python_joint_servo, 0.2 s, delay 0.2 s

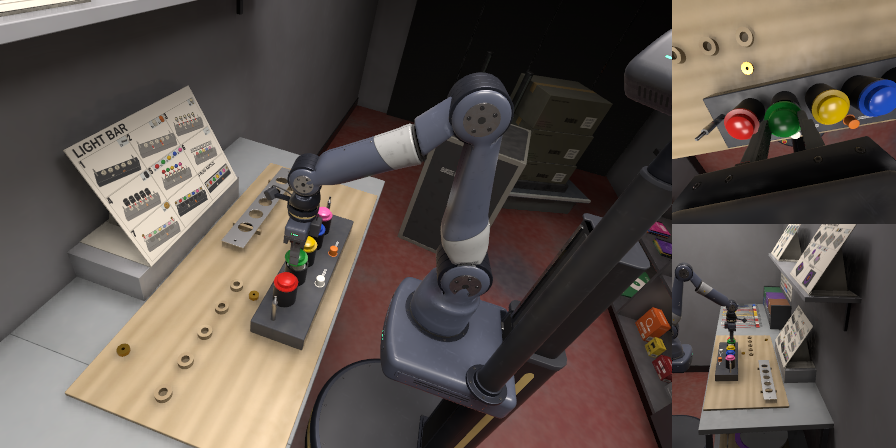R joints -7 22 100 0 58 2, 434 43 152, -1 0 -100, 9 -100 0, 40. Torso joints 538. Base. Camera 266 674 795, 11 -77 -63, -95 -28 17
arm.servo_j([-0.115, 0.388, 1.750, -0.004, 1.011, 0.029])
arm.gripper.move(0.040)
torso.move(0.538)
base.move(0.000, 0.000, 0.000)

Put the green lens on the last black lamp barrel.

arm.servo_j([-0.114, 0.402, 1.773, -0.004, 0.974, 0.028])
arm.gripper.move(0.026)
